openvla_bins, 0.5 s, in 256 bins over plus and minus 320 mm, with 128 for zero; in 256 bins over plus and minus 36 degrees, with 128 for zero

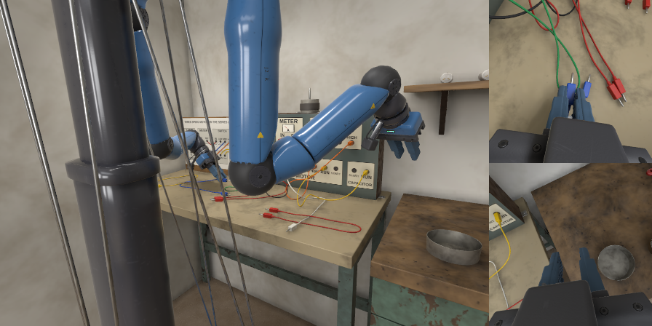R 410 -26 682, 58 61 54, 59 15 -79, 27. L -98 62 1161, 62 77 -15, -48 21 -85, 12. Base. Camera 373, -5 -98 -22

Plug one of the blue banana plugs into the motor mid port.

128 128 128 128 128 128 72 161 116 108 125 35 108 0 128 128 128
